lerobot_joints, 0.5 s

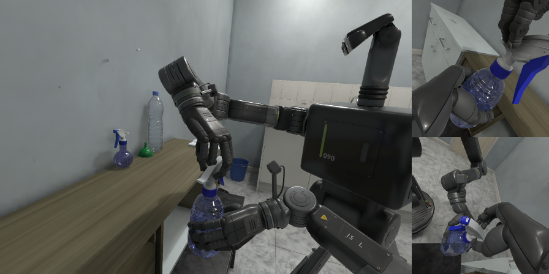R joints 99 24 -76 70 122 -89 -59, 502 -55 210, -1 0 -100, -34 94 0, 30, tips 15 24 124, 24 70 125, 6 69 125, -10 40 66, -21 39 60. L joints 52 24 -73 115 -10 -65 143, 506 -64 78, 44 -81 -38, -88 -48 0, 66, tips 16 -7 124, 20 -87 125, 3 -89 125, -13 -92 122, -28 -90 109. Torso joints 260. Camera 711 301 385, -46 -86 -24, -89 45 7
{"right_j1.pos": 99.2, "right_j2.pos": 24.4, "right_j3.pos": -76.2, "right_j4.pos": 69.7, "right_j5.pos": 122.0, "right_j6.pos": -89.1, "right_j7.pos": -59.4, "right_grip.pos": 31, "right_thumb_x.pos": 15.4, "right_thumb_y.pos": 24.5, "right_thumb_z.pos": 124.5, "right_index_x.pos": 23.5, "right_index_y.pos": 69.6, "right_index_z.pos": 124.9, "right_middle_x.pos": 6.5, "right_middle_y.pos": 69.4, "right_middle_z.pos": 125.1, "right_ring_x.pos": -9.8, "right_ring_y.pos": 40.4, "right_ring_z.pos": 66.3, "right_little_x.pos": -21.4, "right_little_y.pos": 38.8, "right_little_z.pos": 59.7, "left_j1.pos": 51.8, "left_j2.pos": 24.4, "left_j3.pos": -73.3, "left_j4.pos": 115.3, "left_j5.pos": -10.0, "left_j6.pos": -65.4, "left_j7.pos": 143.0, "left_grip.pos": 69, "left_thumb_x.pos": 16.5, "left_thumb_y.pos": -7.2, "left_thumb_z.pos": 124.1, "left_index_x.pos": 20.4, "left_index_y.pos": -86.8, "left_index_z.pos": 125.3, "left_middle_x.pos": 3.3, "left_middle_y.pos": -89.4, "left_middle_z.pos": 125.3, "left_ring_x.pos": -13.4, "left_ring_y.pos": -92.5, "left_ring_z.pos": 121.5, "left_little_x.pos": -27.9, "left_little_y.pos": -90.0, "left_little_z.pos": 109.0, "t1.pos": 259.5}

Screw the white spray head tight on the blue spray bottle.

{"right_j1.pos": 99.2, "right_j2.pos": 24.4, "right_j3.pos": -76.1, "right_j4.pos": 69.5, "right_j5.pos": 122.0, "right_j6.pos": -89.2, "right_j7.pos": -59.5, "right_grip.pos": 32, "right_thumb_x.pos": 15.5, "right_thumb_y.pos": 23.9, "right_thumb_z.pos": 124.8, "right_index_x.pos": 23.5, "right_index_y.pos": 69.7, "right_index_z.pos": 124.9, "right_middle_x.pos": 6.4, "right_middle_y.pos": 68.9, "right_middle_z.pos": 125.1, "right_ring_x.pos": -9.9, "right_ring_y.pos": 40.6, "right_ring_z.pos": 66.0, "right_little_x.pos": -21.0, "right_little_y.pos": 39.3, "right_little_z.pos": 59.3, "left_j1.pos": 51.8, "left_j2.pos": 24.4, "left_j3.pos": -73.3, "left_j4.pos": 115.4, "left_j5.pos": -9.8, "left_j6.pos": -65.5, "left_j7.pos": 142.9, "left_grip.pos": 53, "left_thumb_x.pos": 17.8, "left_thumb_y.pos": -51.3, "left_thumb_z.pos": 114.1, "left_index_x.pos": 20.4, "left_index_y.pos": -62.1, "left_index_z.pos": 122.4, "left_middle_x.pos": 4.1, "left_middle_y.pos": -75.1, "left_middle_z.pos": 123.3, "left_ring_x.pos": -13.3, "left_ring_y.pos": -86.7, "left_ring_z.pos": 121.5, "left_little_x.pos": -27.5, "left_little_y.pos": -88.9, "left_little_z.pos": 109.3, "t1.pos": 259.6}
